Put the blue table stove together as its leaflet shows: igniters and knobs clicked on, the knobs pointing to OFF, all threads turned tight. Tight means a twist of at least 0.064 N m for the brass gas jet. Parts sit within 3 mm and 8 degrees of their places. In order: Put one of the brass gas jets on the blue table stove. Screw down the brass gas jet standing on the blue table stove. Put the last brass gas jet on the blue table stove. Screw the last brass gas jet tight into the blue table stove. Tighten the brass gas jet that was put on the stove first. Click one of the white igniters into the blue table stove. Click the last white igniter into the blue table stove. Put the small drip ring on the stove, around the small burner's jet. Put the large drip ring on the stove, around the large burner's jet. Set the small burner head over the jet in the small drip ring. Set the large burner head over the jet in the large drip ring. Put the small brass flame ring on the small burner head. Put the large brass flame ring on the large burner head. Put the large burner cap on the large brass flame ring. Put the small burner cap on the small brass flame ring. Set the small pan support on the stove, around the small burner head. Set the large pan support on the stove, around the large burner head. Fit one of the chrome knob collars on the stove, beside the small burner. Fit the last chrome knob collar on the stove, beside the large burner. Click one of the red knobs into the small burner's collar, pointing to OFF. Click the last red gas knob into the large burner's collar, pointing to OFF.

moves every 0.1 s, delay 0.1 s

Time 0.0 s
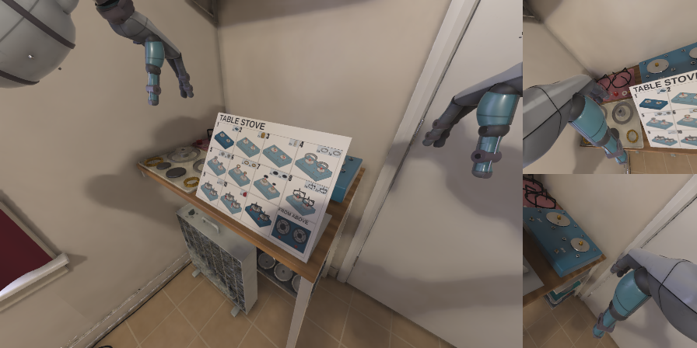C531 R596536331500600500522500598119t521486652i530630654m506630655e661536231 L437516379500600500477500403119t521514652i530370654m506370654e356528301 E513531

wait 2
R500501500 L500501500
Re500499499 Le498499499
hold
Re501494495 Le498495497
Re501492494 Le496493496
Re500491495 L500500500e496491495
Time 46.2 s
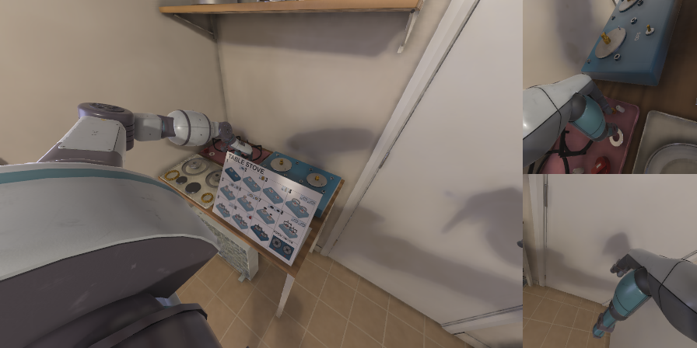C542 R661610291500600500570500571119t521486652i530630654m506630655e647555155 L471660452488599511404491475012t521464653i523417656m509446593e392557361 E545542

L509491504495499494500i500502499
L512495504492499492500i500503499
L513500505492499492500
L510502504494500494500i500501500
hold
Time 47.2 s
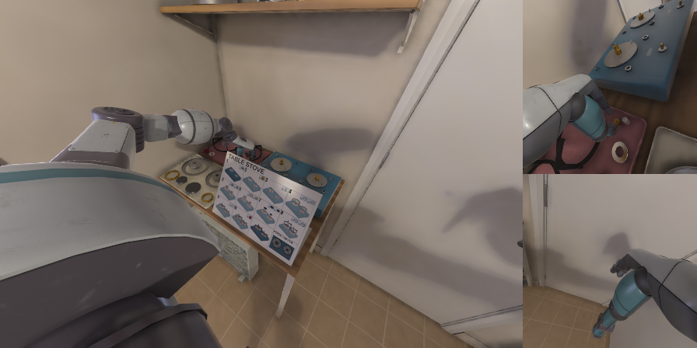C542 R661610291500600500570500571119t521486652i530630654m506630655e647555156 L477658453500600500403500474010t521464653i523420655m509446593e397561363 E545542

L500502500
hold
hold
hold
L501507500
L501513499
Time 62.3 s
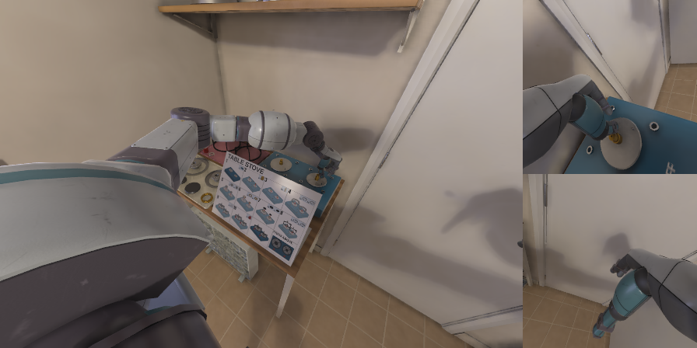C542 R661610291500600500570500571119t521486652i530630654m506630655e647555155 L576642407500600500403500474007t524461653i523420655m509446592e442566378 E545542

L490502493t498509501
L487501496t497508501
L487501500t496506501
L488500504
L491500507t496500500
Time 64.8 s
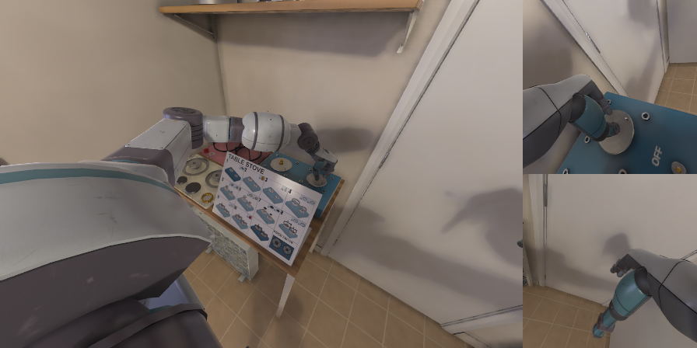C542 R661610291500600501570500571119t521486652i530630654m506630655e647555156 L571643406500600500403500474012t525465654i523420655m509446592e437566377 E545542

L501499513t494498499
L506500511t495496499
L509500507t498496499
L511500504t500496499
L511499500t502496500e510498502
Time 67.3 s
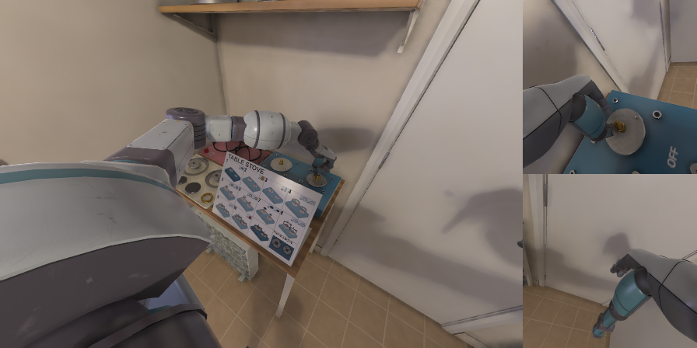C542 R661610291500600500570500571119t521486652i530630654m506630655e647555155 L572643411500600500403500474009t518462653i523420655m509446592e439566377 E545542

Lt503498499
L504500500t504499500
L508500500e508497502
L511499497t504500500
L511499494t505499500
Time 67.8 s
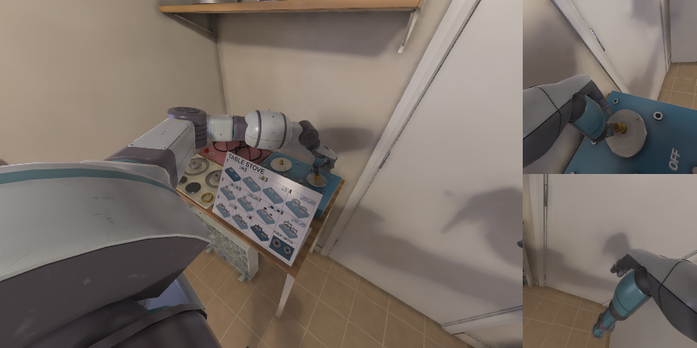C542 R661610291500600500570500571119t521486652i530630654m506630655e647555155 L573643411500600499403500474009t518463653i523420655m509446592e440566377 E545542

L509500491t506499500
L505501489t507500501
L500501487t507502501
L496502488t505504502
L492501491t502505501
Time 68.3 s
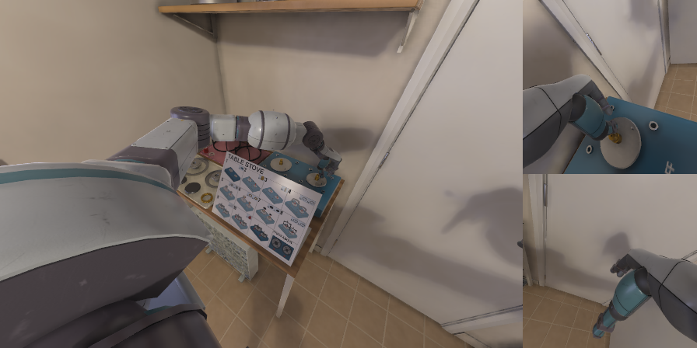C542 R661610291500600500570500571119t521486652i530630654m506630655e647555155 L576643406500600500403500474007t525460653i523420655m509446592e441566378 E545542

L490501495t500504501
L490501499t498504501
L490501501t497503500
L491500505
L492500508t496501500
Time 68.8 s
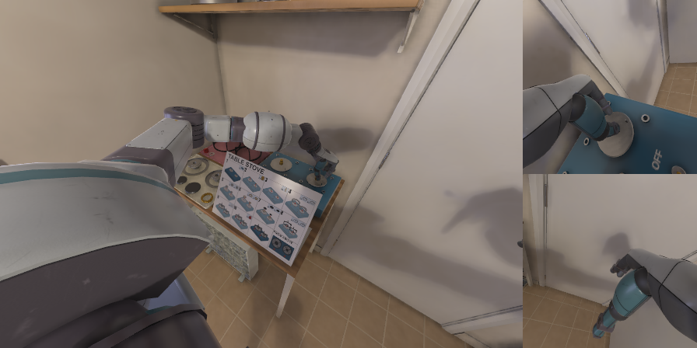C542 R661610291500600500570500571119t521486652i530630654m506630655e647555155 L572643405500600500403500474011t525465654i523420655m509446592e438565377 E545542

L495500511t495500500
L499500512
L503499512t494496499
L507499510
L511499506t498494499
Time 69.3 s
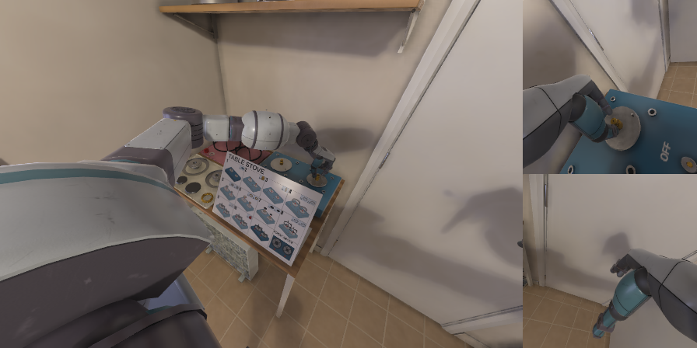C542 R661609291500600500570500571119t521486652i530630654m506630655e647555155 L571643410500600499403500474013t519467654i523420655m509446592e438566377 E545542

L512500503t500494499
L511500498t502495499
L510499495t503496499
L508499492t504497499e506497501
L506500489t506499500
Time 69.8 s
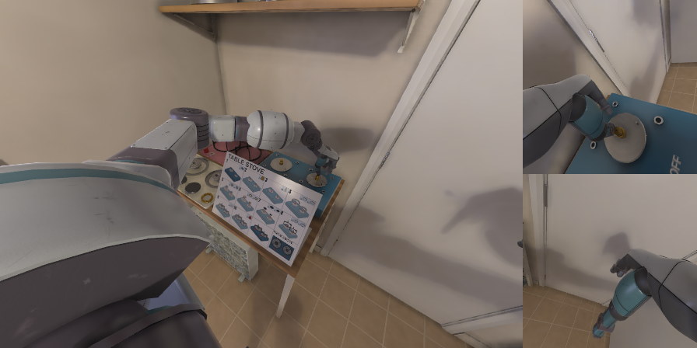C542 R661610291500600500570500571119t521486652i530630654m506630655e647555155 L576643410500600500403500474006t516460652i523420655m509446592e442566377 E545542

L501501487t507501501
L497502487t506503501
L493501491t504505502
L490501494t502506502
L488500497t499505501
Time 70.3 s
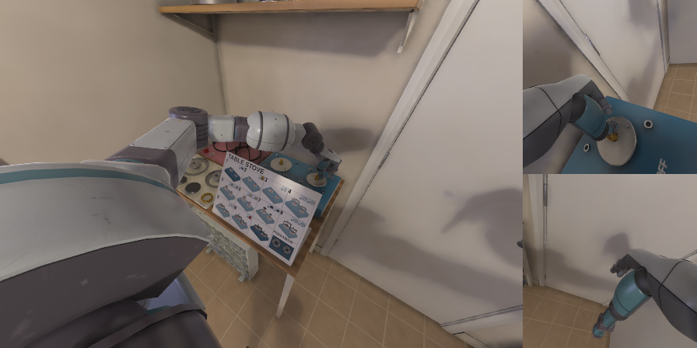C542 R661610291500600500570500571119t521486652i530630654m506630655e647555155 L574643405500600500403500474007t525461653i523420655m509446592e440565378 E545542

L487501499
L486500503t497504500
L485500507t496502500
L490498506
L496496503t498499500
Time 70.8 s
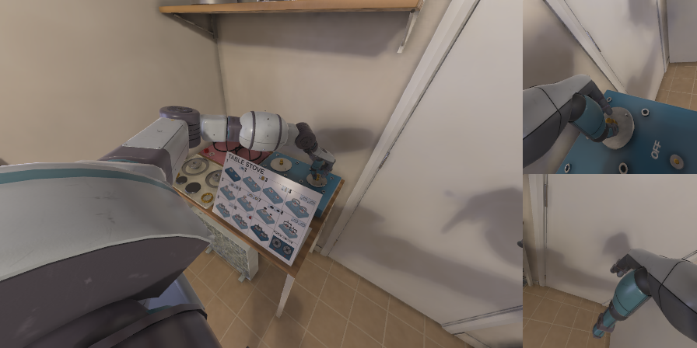C542 R661610291500600500570500571119t521486652i530630654m506630655e647555155 L568643407500600500403500474012t521465653i523420655m509446592e434565377 E545542

L500490501t500498500
L500484500
L500480500
L500481500
L500488500
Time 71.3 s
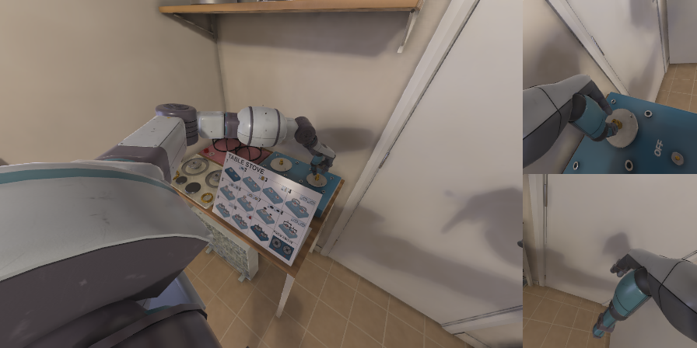C542 R661610291500600500570500571119t521486652i530630654m506630655e647555155 L568636407500600500403500474010t521463653i523420655m509446592e433563377 E545542

hold
hold
hold
hold
Le501493501
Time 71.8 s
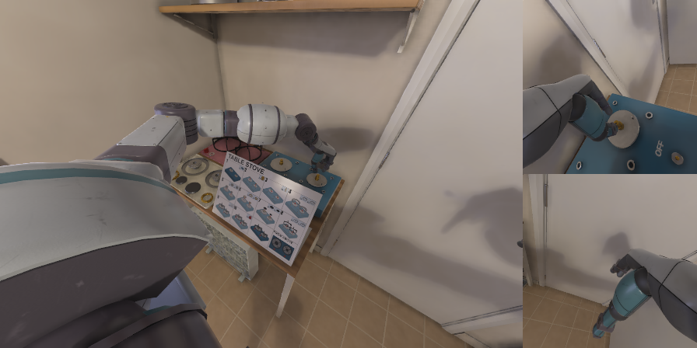C542 R661610291500600500570500571119t521486652i530630654m506630655e647555155 L568634407500600500403500474010t521463653i523420655m509446592e433562377 E545542

Le502487502
L500499500e502482503
Le503482503
L500500500e504481503
Le504481502
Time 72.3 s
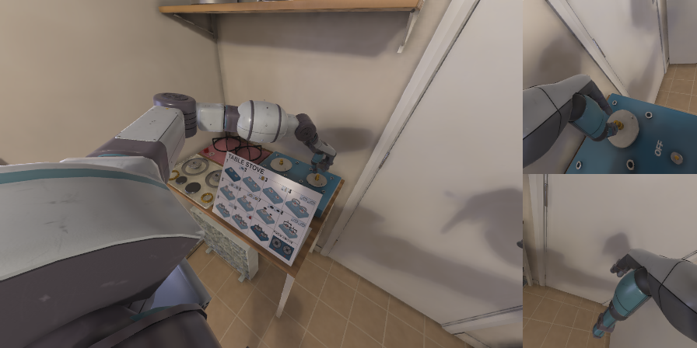C542 R661610291500600500570500571119t521486652i530630654m506630655e647555155 L567634407500600500403500474010t521463653i523420655m509446592e434556378 E545542

L500499500e505481502
Le505481502
Le505481502
hold
hold
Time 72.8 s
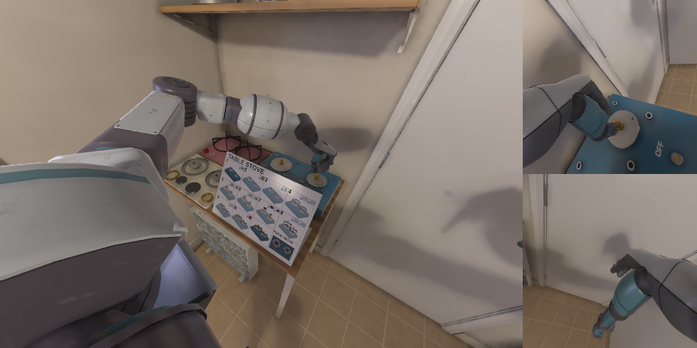C542 R661610291500600500570500571119t521486652i530630654m506630655e647555155 L568634406500600500403500474010t521463653i523420655m509446592e436545379 E545542

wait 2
Li500499500
Lt500509502i499489502
Lt500526503i498471502
Lt500540500i499460499
Lt501539497i500464496
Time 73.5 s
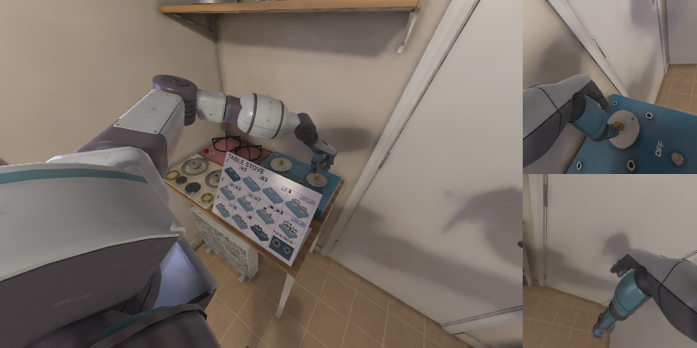C542 R661610291500600500570500571119t521486652i530630654m506630655e647555155 L568634406500600499403500474038t521481656i521399658m509446592e436545379 E545542

Lt500526496
Lt500512497
Li500497499
hold
Lt500496501i499503501
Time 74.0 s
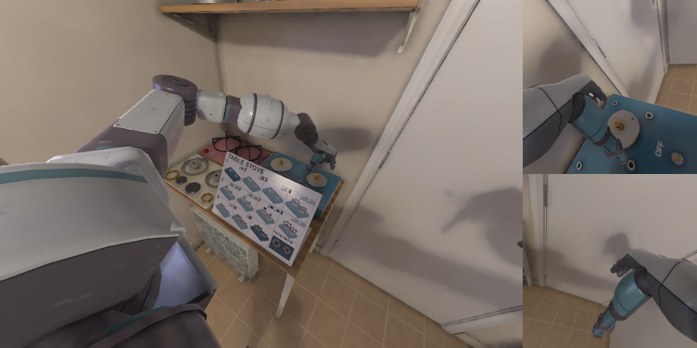C542 R661610291500600500570500571119t521486652i530630654m506630655e647555155 L568634406500600499403500474085t521514652i522372653m509446592e436545379 E545542

L500500500500498500500t500492501i499508501
L500501501500497500500t500490501i500511501
L500501501500496500500t500490500i500510500
L500501501500497500500t500490500i500509500
L500501500500497500500t500490500i500510500
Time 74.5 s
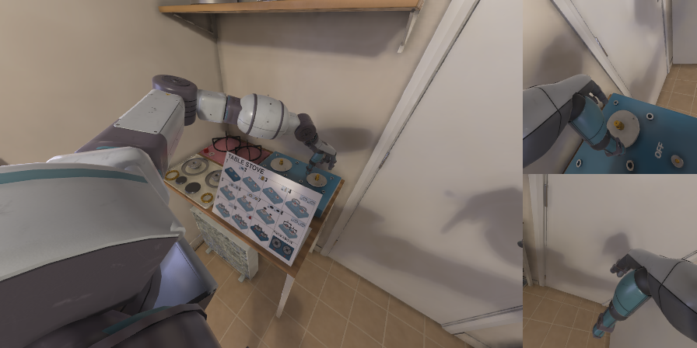C542 R661610291500600500570500571119t521486652i530630654m506630655e647555155 L568634407500600499405500470063t522499653i521387655m509446592e436545379 E545542

L499501500500497500500t500489500i500511498e500496500
L499501500500496500500t500490497i501511492
L500500501501496500500t501490491i502510487
L500501500500497500500t502489484i503508484
R500500500 L500502500500497500500t502491484i502508489
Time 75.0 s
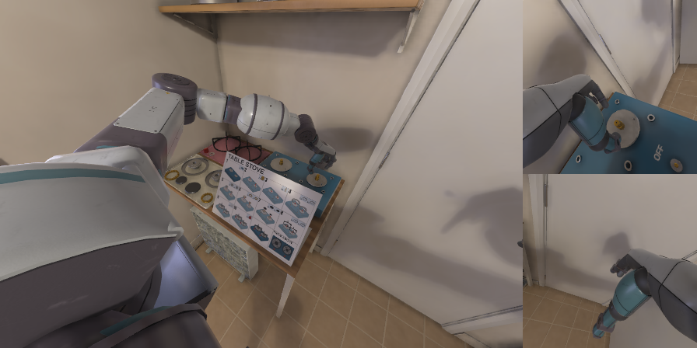C542 R661610291500600500570500571119t521486652i530630654m506630655e647555155 L567635407500600500407500464038t522483647i523404644m509446592e436544379 E545542

L500501500500497500500t501493489i501509494
L500501500500497500500t500493495i501510498
L500500500500497500500t500491499i501510500
L499501500500496500500t500492499i500505500
L499501500500496500500t500494500i500504500
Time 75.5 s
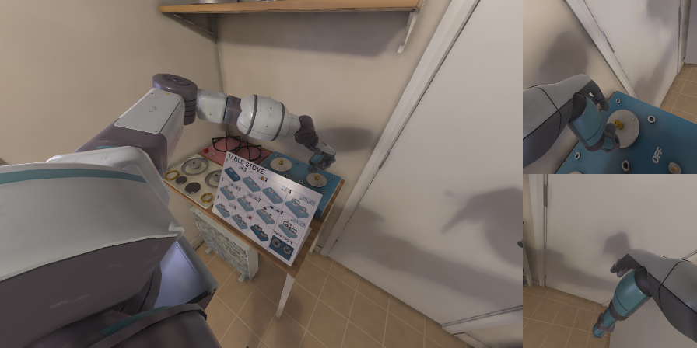C542 R661609291500600500570500571119t521486652i530630654m506630655e647555155 L567635407500600499409500458015t524468633i526419635m509446592e436545379 E545542

L499501501500496500500t500494500i500502500
L500500501500497500500t500503500i500502500
L500501501501497500500t500503500
L500501500500497500500t500500499
L500501500500497500500t500496500
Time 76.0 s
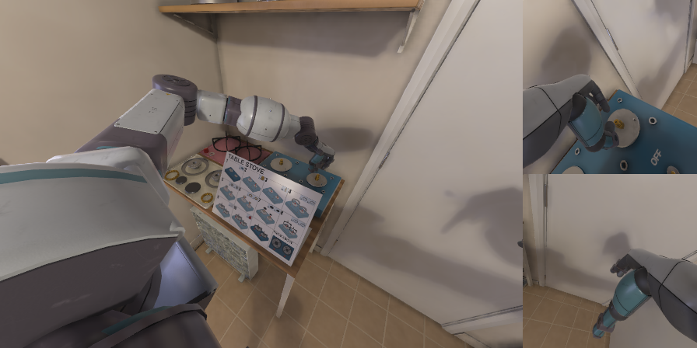C542 R661609291500600500570500571119t521486652i530630654m506630655e647555155 L567636407500600500411500454013t524467633i526422635m509446592e436545379 E545542

L500500500500497500500t500496500
L500501500500496500500t500499499i500502499
L500501500500496500500t500501500i500499500
L500501500500497500500t500501500i500499500
L500501500500497500500t500498500i500502500m500500499
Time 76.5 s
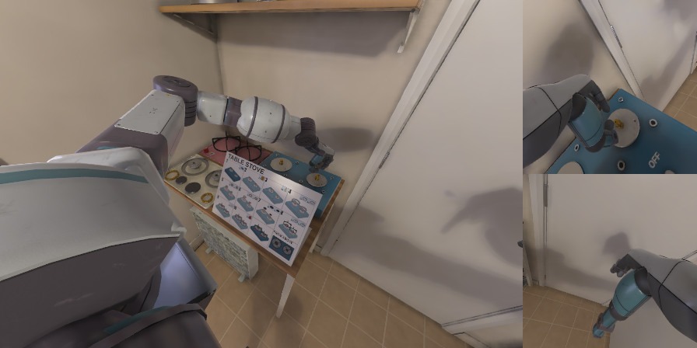C542 R661609291500600500570500571119t521486652i530630654m506630655e647555155 L567636407500600499415500448010t524464633i526422635m509446592e436546379 E545542

L500501500500497500500t501495498i501505498m500501496
L499501500500496500500t501494498i501506498
L499501501501496500500t500500501i500497501m499500502
L499501501500497500500i499495502
L500501500500497500500
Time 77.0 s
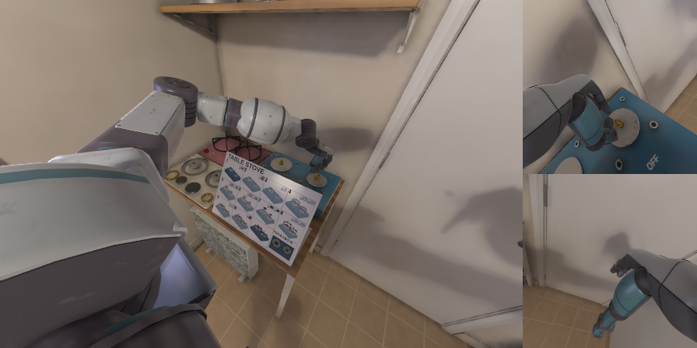C542 R661609291500600500570500571119t521486652i530630654m506630655e647555155 L567637407501600500418500443006t524461633i527423635m508446592e436546379 E545542

L500500500500497500500
L500501500500496501500
L500501501500496501500
L500501500500497500500
L500501500500497500500
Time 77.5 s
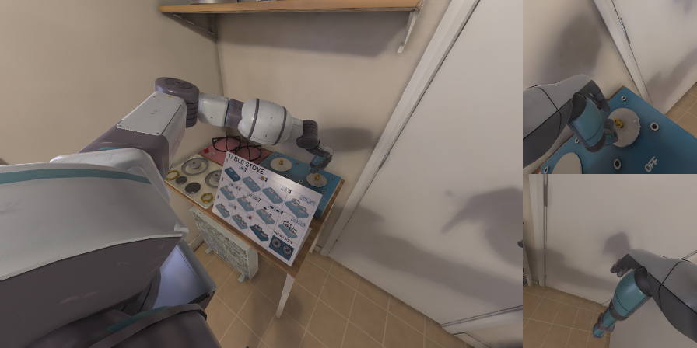C542 R661609291500600500570500571119t521486652i530630654m506630655e647555155 L567637408500600499422500438008t524462633i526421635m508446593e437547379 E545542

L499501500501497500500
hold
hold
hold
L500508500e503499500
L500516500
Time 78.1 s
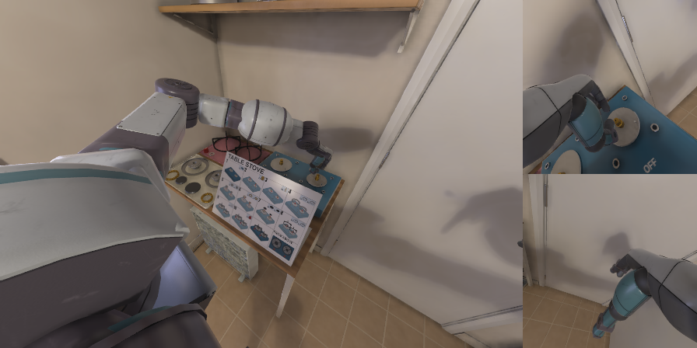C542 R661609291500600500570500571119t521486652i530630654m506630655e647555155 L566637408500600500423500436008t524462633i526421635m508446593e437547379 E545542

L500520500
L500518500499500500500
L500513500
L500507500
L500505499
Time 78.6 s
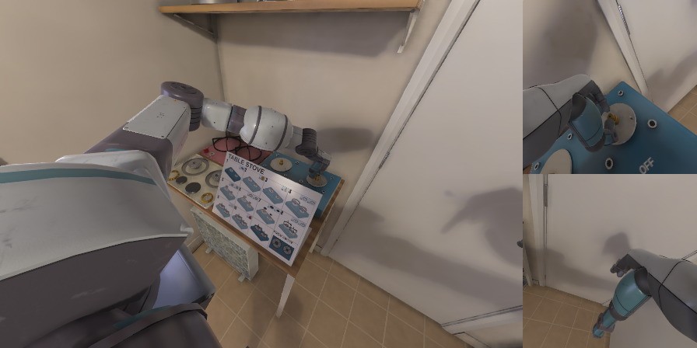C542 R661610291500600500570500571119t521486652i530630654m506630655e647555155 L567646408500600499423499436008t524462633i526421635m508446593e439550379 E545542

L500502500
hold
Lt500497500i500502500
Lt500493500i501505500
Lt500494500
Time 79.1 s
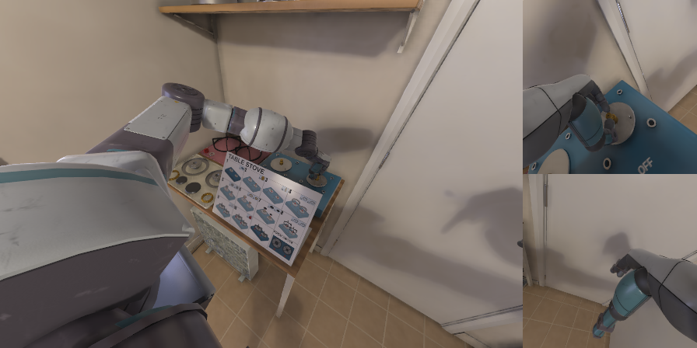C542 R661610291500600500570500571119t521486652i530630654m506630655e647555155 L567646408500600499423500436006t524461633i526422635m508446593e439551379 E545542

Lt500501500i501505500
Li500505500
Lt500499498i500502499
L500500500t501492496i501506496m501500497
Lt501490496i501507496m501501496
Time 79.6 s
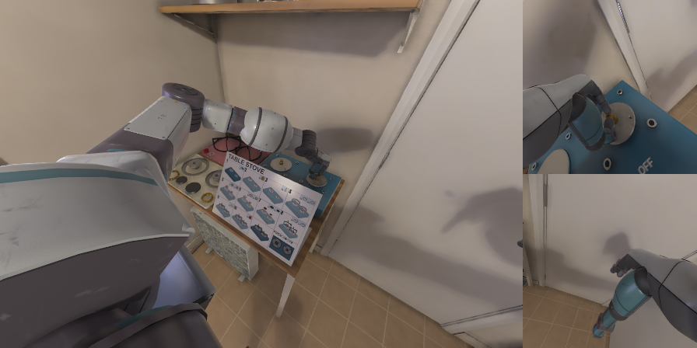C542 R661610291500600500570500571119t521486652i530630654m506630655e647555155 L567647408500600499423499436002t524459633i527428635m508446592e439551379 E545542

Lm500500496
Lt501491497i501508497m500500496
Lm500500496
Lt501491496i502509496m500500496
Lt502490496m500500496
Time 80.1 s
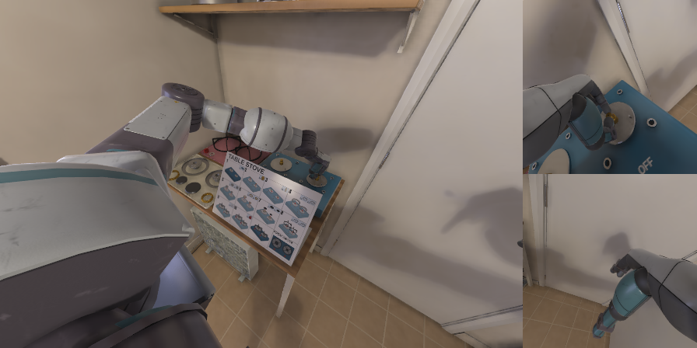C542 R661610291500600500570500571119t521486652i530630654m506630655e647555155 L567646408500600499423500436000t524458633i527428635m509446585e439551379 E545542

Li502510495m500500496
L500500500500503500500m500500496
L501500500500509500500m500499497
L501499500500513500500m500499498
L501500500500515500500
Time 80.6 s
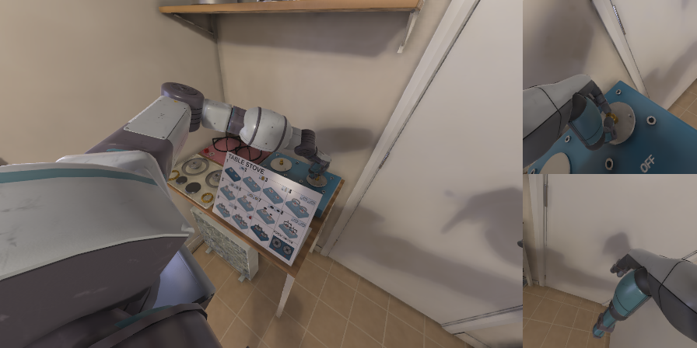C542 R661610291500600500570500571119t521486652i530630654m506630655e647555155 L567646408500600499419500442000t524457633i527428635m509445580e439550379 E545542

L501500500500515500500t501490496i501509496m500499499e501493501
L501500500500515500500t501492497i501507497
L501500500500515500500t500493497i501506497m500499499
L500500500500515500500
L501500500499514500500t500494497
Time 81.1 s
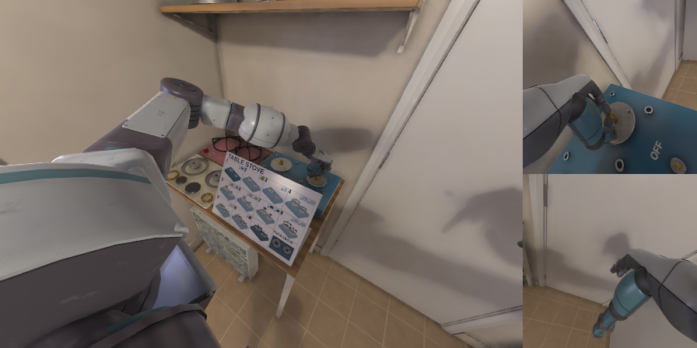C542 R661609291500600500570500571119t521486652i530630654m506630655e647555155 L567646408500600500406500465001t524458633i527428635m509444578e439548379 E545542

L501500501499514500500i501506497
L501500500500515500500
L501500500500515500500t500492497i501507497
L501500500500515500500t500491497i501508496e504507500
L501500500500515500500t500494498i501506497
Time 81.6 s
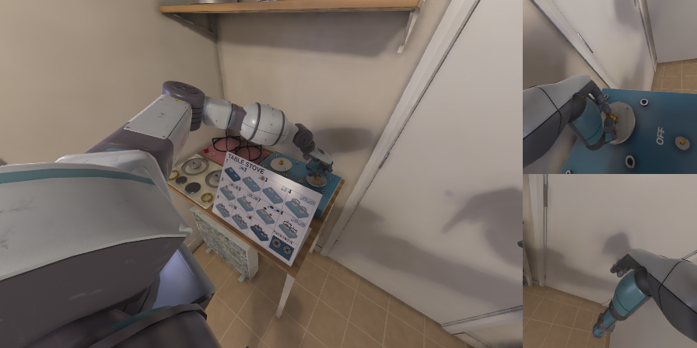C542 R661609291500600500570500571119t521486652i530630654m506630655e647555155 L567646408500600500400500493001t525458633i527428635m509444578e440550379 E545542

L501500500500515500500t500493497i501507496
L501501499499515500500t500491496i502508496
L501501499499515500500i502509495
L501500499500515500500t500490496i502510495
L500500498500512500500t500489495i502511494
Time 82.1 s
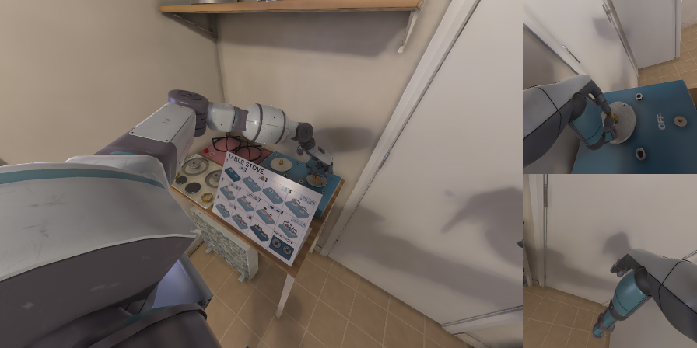C542 R661610291500600500570500571119t521486652i530630654m506630655e647555155 L568646408501600499401501516001t525457633i527428635m509444578e442555379 E545542

L500500498t500488494i502512493
L500500498500502501500t501488494
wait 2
L500501498t501491496i502509495
Lt500497499i500503499
Lt500501500i500499500
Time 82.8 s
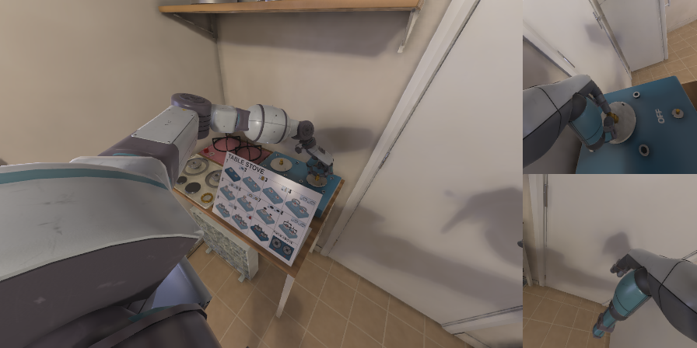C542 R661610291500600500570500571119t521486652i530630654m506630655e647555155 L568646408500600499403501524001t525457633i527428635m509444578e444557379 E545542

hold
L500500499t500501500
Li500499500
Lt501502500i500497500
Lt500505500i499494499m500501504
Lt500505500i499496500m500502509
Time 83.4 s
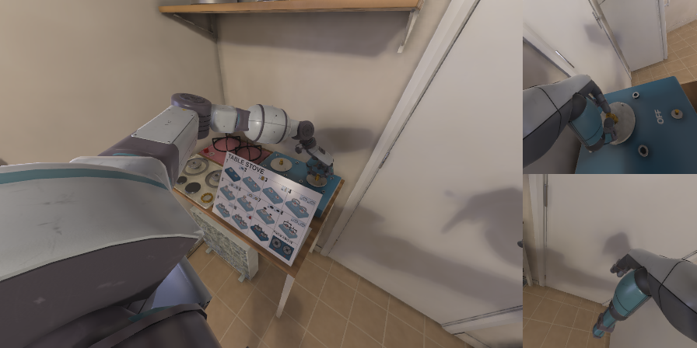C542 R661610291500600500570500571119t521486652i530630654m506630655e647555155 L568646408500600499403500524006t524460633i527425635m509444578e444557379 E545542

Lt500503500m500502509
Lt500499500m500501509
L497495502m500500506e498494500
L492487505500498500500
L485482511500494500500
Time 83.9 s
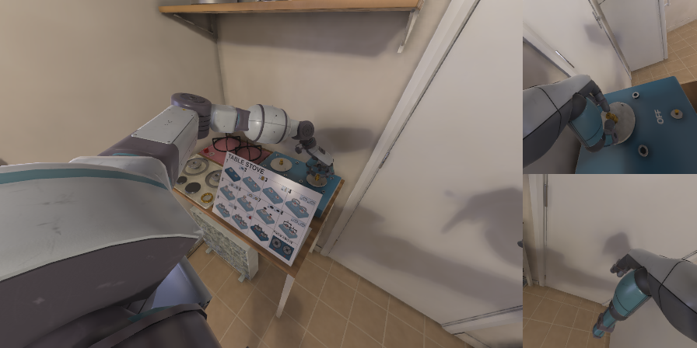C542 R661610291500600500570500571119t521486652i530630654m506630655e647555155 L567645408500600500403500524008t524463633i526421636m509446592e443555379 E545542

L476487516500489500500
L471491520500485500500m500500501
L471494521500482500500e472488496
L474496519500482500500e475488496
L475498518500482500500e477489496
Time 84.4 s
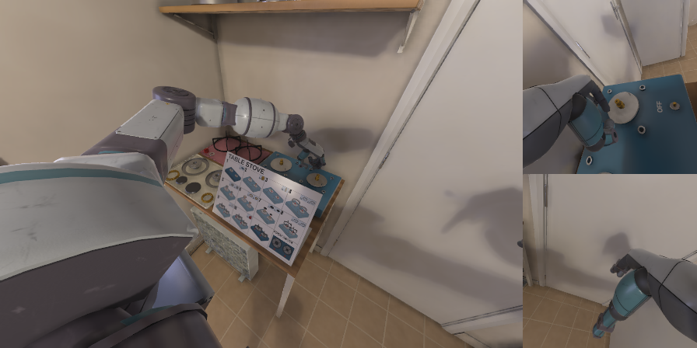C542 R661610291500600500570500571119t521486652i530630654m506630655e647555155 L555639417500600500400500501008t524462633i526421636m509446593e430550378 E545542

L476499517500483500500e478491495
L476498517500483500500
L477497517500483500500
L475499517500482500500
L476498517501482500500
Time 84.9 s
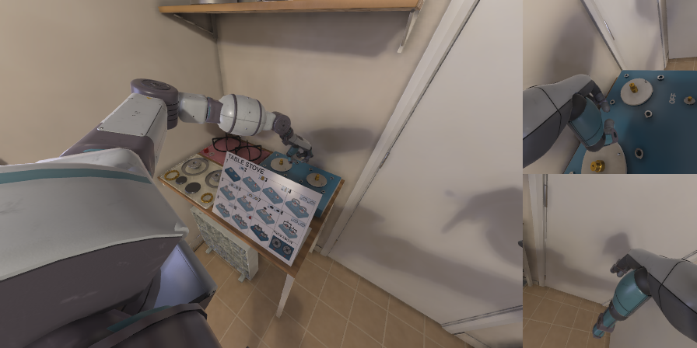C542 R661610291500600500570500571119t521486652i530630654m506630655e647555155 L543639425500600499404500470008t524462633i526421636m509446593e420546375 E545542

L475498518501482500500
L474499518500483501500
L473498519500483501500e486495495
L475498518501485500500
L479499515501489500500
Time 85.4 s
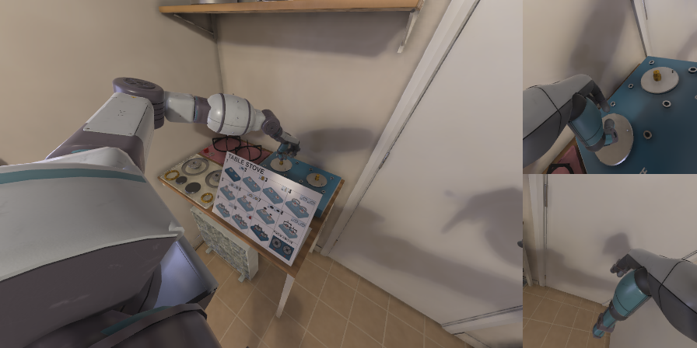C542 R661610291500600500570500571119t521486652i530630654m506630655e647555155 L530638435500600499418500443008t524462633i526421636m509446593e412544372 E545542

L486500510500493500500
hold
L499500502
hold
L500500500
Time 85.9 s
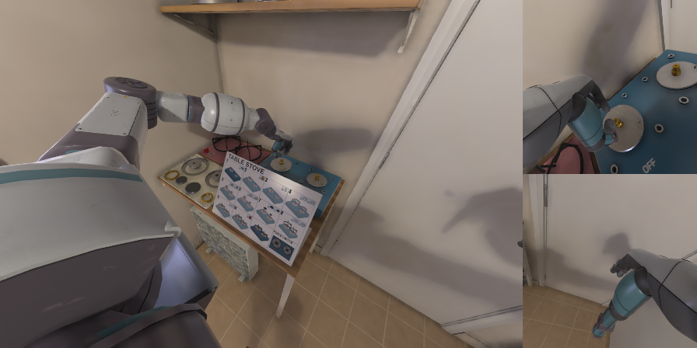C542 R661609291500600500570500571119t521486652i530630654m506630655e647555155 L525637438501600499423500436008t524462633i526421636m509446593e410545371 E545542

L500501500
L500507500
L500515499501500501500
L500519499
L500517500
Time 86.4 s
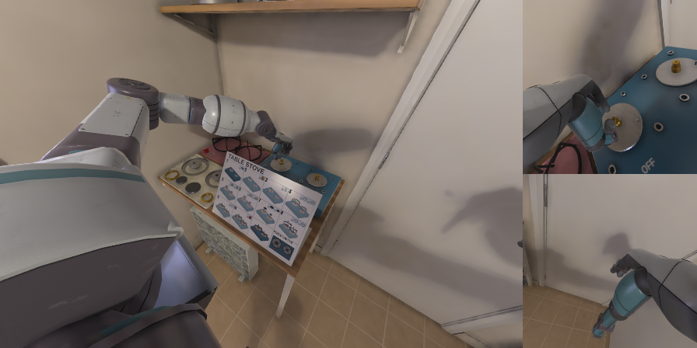C542 R661609291500600500570500571119t521486652i530630654m506630655e647555155 L525641438500600500423500436008t524462633i526421636m509446593e411545372 E545542

L500512500
L500509499
hold
hold
hold
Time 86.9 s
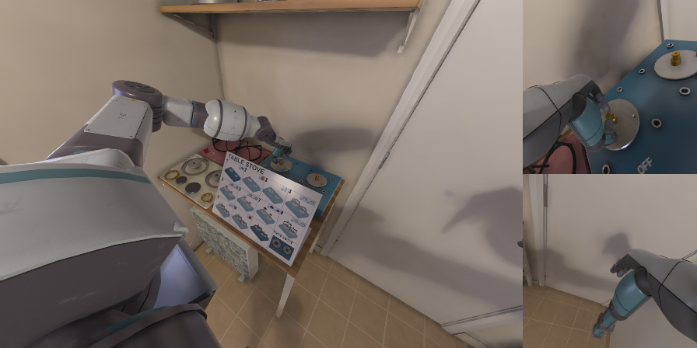C542 R661609291500600500570500571119t521486652i530630654m506630655e647555155 L525646438500600500423500436008t524462633i526421636m509446593e412547372 E545542

Lt500497500i501504500
Lt500496500i501505500
Lt500496500i501505500
Lt500502500i500505500
Li500505500
Lt500498499i500502498m500500499
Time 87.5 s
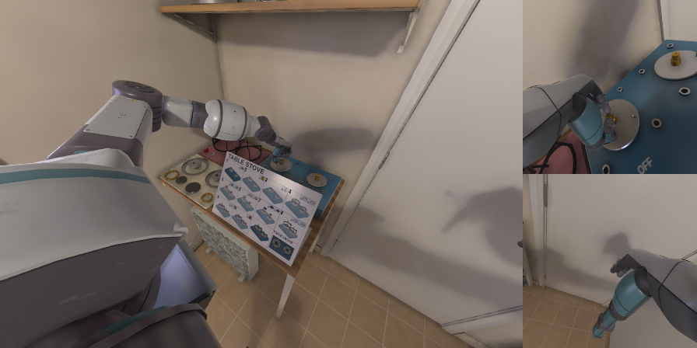C542 R661609291500600500570500571119t521486652i530630654m506630655e647555155 L525646438500600500423500436003t524460633i527427636m509446593e412547372 E545542

L500501500t501492497i502506496m500500497
Lt501488495i502509494m500501496
Lt501493497i501507496m500500496
Lt500496499i500505498m500500496
Lm500500496
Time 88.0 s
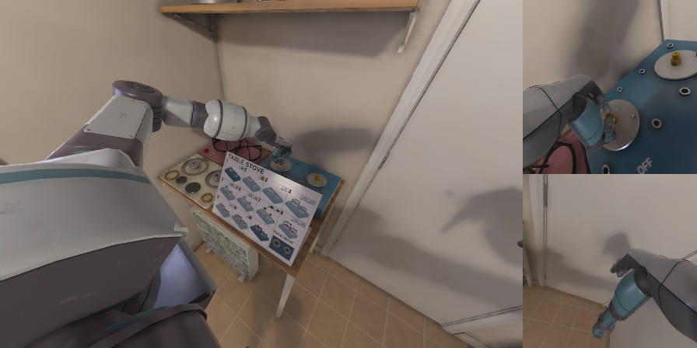C542 R661609291500600500570500571119t521486652i530630654m506630655e647555155 L525646438500600500423500436000t524458632i527428635m509446589e412547372 E545542

Lm500500496
Lt501493498i501507497m500500496
L500500500500501500500
L500500500500506500500m500500496
L500500501500511500500e503497501
